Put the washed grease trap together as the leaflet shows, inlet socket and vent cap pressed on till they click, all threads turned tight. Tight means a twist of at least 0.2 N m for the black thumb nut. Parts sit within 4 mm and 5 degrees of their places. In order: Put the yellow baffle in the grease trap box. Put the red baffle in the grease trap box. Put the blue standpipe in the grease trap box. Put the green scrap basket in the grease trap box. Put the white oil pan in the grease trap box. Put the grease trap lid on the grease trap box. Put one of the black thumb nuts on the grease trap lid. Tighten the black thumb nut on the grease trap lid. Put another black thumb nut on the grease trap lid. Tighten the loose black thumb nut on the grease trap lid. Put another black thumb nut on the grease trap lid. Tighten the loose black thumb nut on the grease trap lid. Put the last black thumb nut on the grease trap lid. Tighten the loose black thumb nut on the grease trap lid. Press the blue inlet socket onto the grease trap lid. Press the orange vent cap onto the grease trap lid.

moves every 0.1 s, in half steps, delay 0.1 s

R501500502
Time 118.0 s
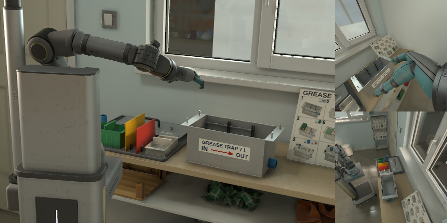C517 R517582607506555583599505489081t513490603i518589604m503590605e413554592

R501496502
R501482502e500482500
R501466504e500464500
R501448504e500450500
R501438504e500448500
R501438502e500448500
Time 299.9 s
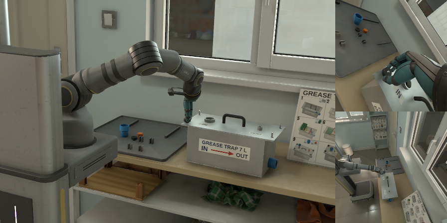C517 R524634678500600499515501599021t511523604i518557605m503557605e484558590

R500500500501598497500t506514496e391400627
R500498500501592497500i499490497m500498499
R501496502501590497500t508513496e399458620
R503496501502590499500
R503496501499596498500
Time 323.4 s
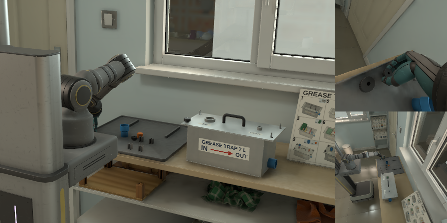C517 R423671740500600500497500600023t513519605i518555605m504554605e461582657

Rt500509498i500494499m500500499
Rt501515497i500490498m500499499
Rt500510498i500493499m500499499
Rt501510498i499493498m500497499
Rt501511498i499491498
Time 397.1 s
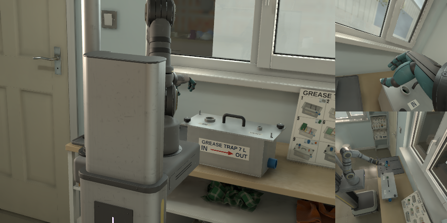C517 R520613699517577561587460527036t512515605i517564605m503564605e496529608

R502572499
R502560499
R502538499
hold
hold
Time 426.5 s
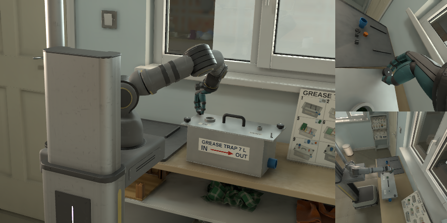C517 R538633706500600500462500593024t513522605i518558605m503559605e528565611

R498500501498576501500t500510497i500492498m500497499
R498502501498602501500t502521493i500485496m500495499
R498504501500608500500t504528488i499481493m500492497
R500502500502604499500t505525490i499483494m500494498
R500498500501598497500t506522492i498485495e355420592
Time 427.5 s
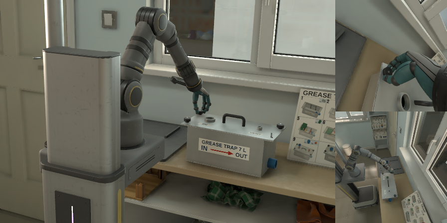C517 R538633705498600500582502557020t513524604i518557605m503555604e489538634

R502498504498612496500t502506499i500495499m500501500
R501498502499598498500t501505499i499497499
R501498502499562498500t500502500i499500500m499500500
R501498502499514498500t501501500i500501500
R503500501499458498500t501500500i500502500m500501500
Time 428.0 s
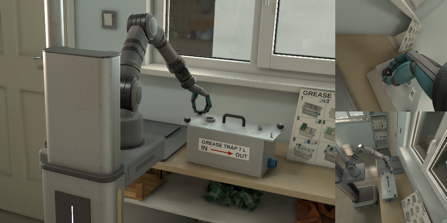C517 R538633706499600501600501493023t512521605i517557605m503556604e481544645

R502500499499416498500t502499500i500503500m500502500
R501500497500394500500t501498499i500504500m500503500
R499500498498392501500i500502500m500502500
R499502498498396501500
R500502500500402500500t500499500
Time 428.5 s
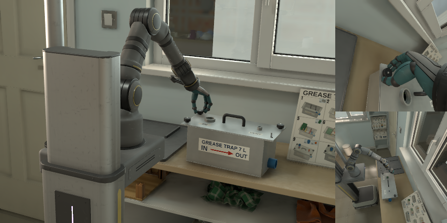C517 R538633706500600499584501554028t513519604i518560605m503559604e484539638

R502500499501406502500m500501500e610510423
R502500499501408502500
R503498501501406502500
R501494502503398503500m500501501
R503490503505392502500e633616420
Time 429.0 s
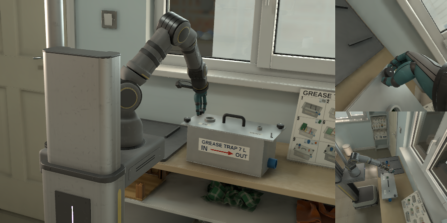C517 R538634705500600497527503596030t513518604i518560605m503560605e507542621

R505490502505388502500
R504494500503404503500t500504500i500495500m501495500
R504498498502440504500
R502500499501492502500t500504500m500496500
R500500500501548502500t500506499i500496499m500499499
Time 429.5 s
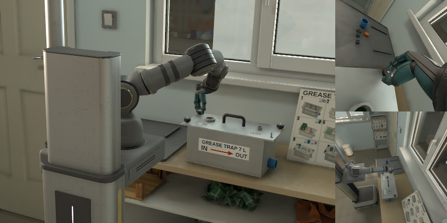C517 R538633706500600500461500592024t513521604i518558606m504556605e528565611

R498500501500588500500t501515496i500490497m500496498
R497502499498606501500t502520494i499487496m500495498
R499502498500608500500t503517495i499489497
R502500499500602500500t504519494i499487496m500494498e363406585
R502498499502596499500t504519494i499486496e362436589
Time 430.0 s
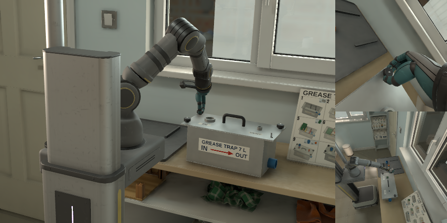C517 R538634706499600499526501597019t511523604i518556605m503555604e514547616

R502498499500592500500t504519494e371464583
R501496502499592498500t504517495i499488497e388484573
R503496501499598498500t503514496i499489497m501496499
R503496501498604496500t503511497i499491497m501497499
R503498501498610496500t502508498i500493498m500498500
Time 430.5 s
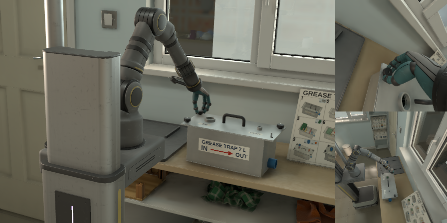C517 R538633706498600500584502555020t513523604i518556605m503554604e488538634

R503498501498612496500t501506499i500495499m500499500
R501498502498592496500t501506499i500496499
R500498500499556498500t502506499i499497499m500501500
Rt503505499i499498500
Rt503504499
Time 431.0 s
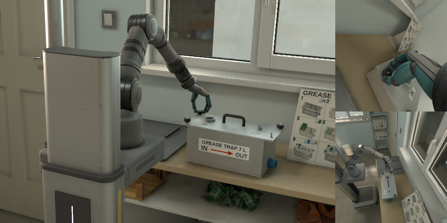C517 R538633706500600501600500491022t512521605i518556605m503555605e481545645

Rt503505499m500499500
Rt502506499i500497499
Rt502507499i500496499m500498500
hold
Rt501506499
Rt501505499
Rt501504499i500497499
Rt501503499
R502500499i500498500m500499500
hold
Rt501507499i500496499m500499499
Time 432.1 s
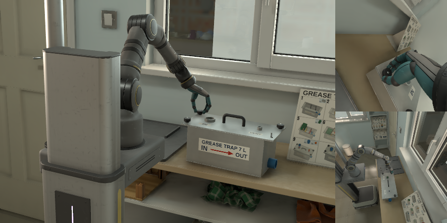C517 R538633706500600500600500491022t513521604i518556606m503554605e481545646

hold
Rt501504499i500497499
Rt500501500i500499500m500500501
Rt500499500i500501501m500501501
Rt500498500i500502500m500502500
R502500499500494500500t500498500i500502500m500502500
R502502499500462500500t500497500i500503500m500503500
R502500499500424500500i500504500m500504500
R502498499500398500500t500499500m500504500
R501498497500390500500t500501500i499501500
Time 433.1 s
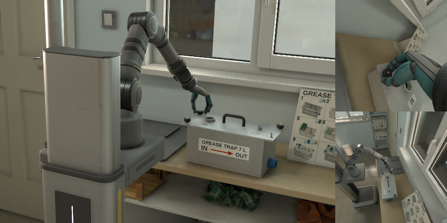C517 R538633706500600500598500519030t513517605i518560606m503559605e481543643

R500500500500394500500
R500502500500398500500
R502500499501404502500
R504500498501406502500e628526413
R503496501503406501500
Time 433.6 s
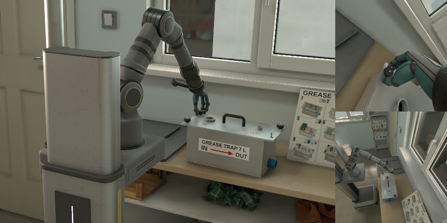C517 R538635705500600498556502583030t513518605i517561606m503561605e494539630

R502494504503400503500i500500499
R503492503503394503500
R507490501503390503500
R506492499503400503500t500504500i500496500m500496500
R504496498503434503500t500505500m500495500
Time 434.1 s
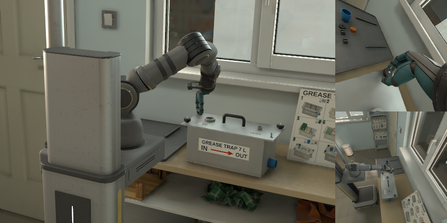C517 R538633706501600499480501598029t513518605i517561605m503561605e523557611

R502500499502480504500t500504500
R500500500501538502500t500505499i500497499m500499499
R498502501498580501500t501515495i500491497m500497498
R497502499499604498500t502522492i500486496m500494497
R497502499499608498500
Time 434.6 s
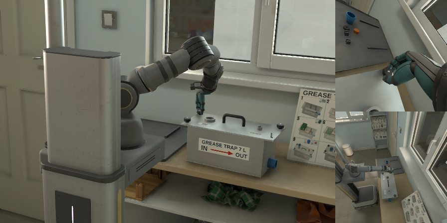C517 R538634706500600499490501600020t511524604i518557605m503556604e525560610

R500500500502602499500t505521492i499485496m501494498
R503498501502596499500t506520493e362428589
R503496501500594500500t506518494i499487496e371458585
R501496502500596500500t505516495i499488497m500496499
R502496504499600498500t504514496i499490498m500497500
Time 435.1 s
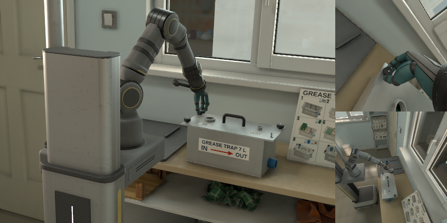C517 R538634705499600499562502579018t512525604i518557605m504554604e498539627

R502496504501606497500t504512497i499491498m500498500e422512565
R503496503500610496500t504511497i500492498
R503498503498612496500t503508498i500495499m500499500
R502498504498596496500t502505499i500497499
R501498502499560498500t500502500i499501500m500501500
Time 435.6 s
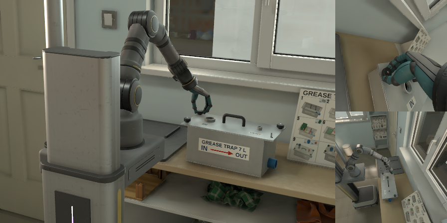C517 R538633705499600500600501509020t512522604i518556605m503554605e482542642

R503498501499508498500t500501500i500502500
R503498501500452500500t501500500i500503500m500502500
R503500501500414500500t501500499i500503500m500503500
R502500499500394500500t501499499i500503500m500504500
R501500497498392501500i500501500
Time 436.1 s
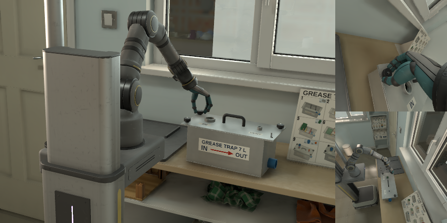C517 R538633706500600500597500525026t512519605i518559605m503557605e482542642

R499502498498396501500
R499502498500402500500t500499500m500501500
R502502499502406499500
R502500499503408501500m500501500e628532413
R503496503501404502500
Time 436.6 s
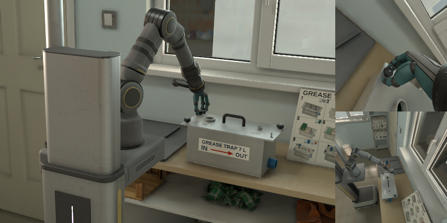C517 R538634705500600498552501585029t512518604i518560605m503559605e496539628

R500494504502398504500
R503490503503392503500
R504490500505388502500
R506494499505408502500t501504500i500496500m500496500
R504498498503444503500
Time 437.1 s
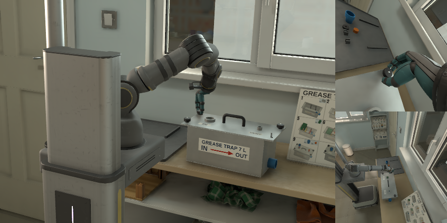C517 R538633706501600499475501597029t512518604i518560605m503560605e524558611

R502500499501498502500i500496500
R500500500498552501500t501506499i500495499m500499500
R497502499498590501500t502517495i500488496m500497498
R497502499500608500500t503524491i499483494m500494497
R499502498500608500500
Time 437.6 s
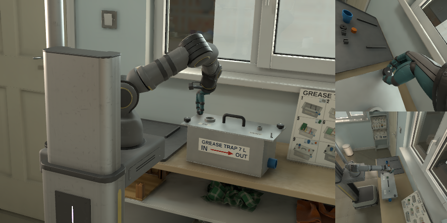C517 R538634705500600499495501600020t512523604i518557605m503555604e524558611

R502500499502600499500t504524490i499483494e363408587
R503498501502594499500t505525489i499482493m501494498e364438588
R503496501500594500500t505523491i499483494m501495498e373464584
R503496501499596498500t504519493i498486496m500496499
R503496503499602498500t504517494i498488496m500497499
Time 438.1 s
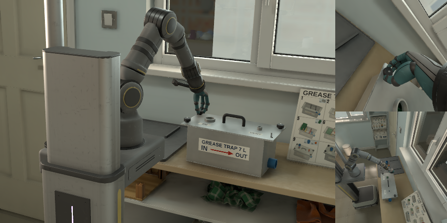C517 R538634705498600500565501576019t512524603i519556605m504555604e496539628

R503496503498606496500t504515495i498489497m500498500
R505496502498610496500t503514496i499490497
R504496500498612496500t503514496m500499500
R503498501498586496500t502513497i499492498
R503498501499550498500t503512497i499494499m500501500
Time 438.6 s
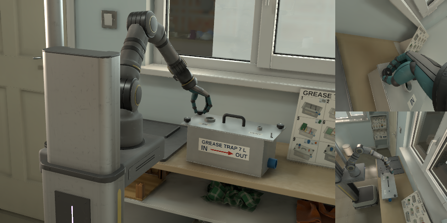C517 R538633706499600501600501504020t512522604i518556605m503554604e481542643

Rt503511497i500495499
Ri500496499
Ri500495498
Rt504513497i499494498m500499500
Rt504515496i499493498
Ri500492498m500498499
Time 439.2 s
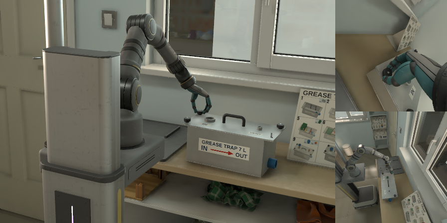C517 R538633706500600501599500490021t512522604i518556605m503555604e480545646

Rt501507498i500497499m500499499
R504498498498498501500t500499500i500501500m500501500
R504498498498470501500t500499500m500502500
R502500499498434501500t500499500i500502500m500503501
R502500499497404499500t500500499i500502500
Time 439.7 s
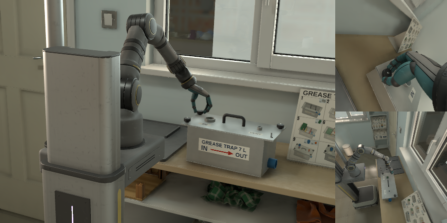C517 R539633706500600500600500499025t512519604i517557605m503556604e480544646

R501500497500390500500m500502500
R499502498500392500500
R499502498500398500500
R499502498500402500500t500500501
R502502499500406500500t500499501i500501501m500501501e623520417
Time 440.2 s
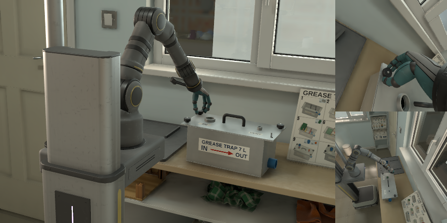C517 R538634705500600499571501570027t512519603i517558605m503558604e488538634

R503500501501408502500
R499498503501402502500e643574404
R502494504503394501500i500500499
R503490503503388503500
R505490502503390503500t501502500i500497500m500499500
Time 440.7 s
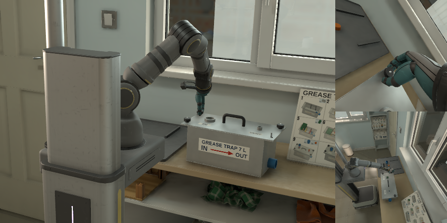C517 R538634706501600498504502600029t512518604i517559605m503559605e516548615

R504494500503418503500t501503500i500499500
Rt502514497i500492499m500496499
R501500497501516502500t500503500i501500500m500497500
R499500498500564500500t501510497i500492498m500497499
R497500499500598500500t502522492i499483495m500494498
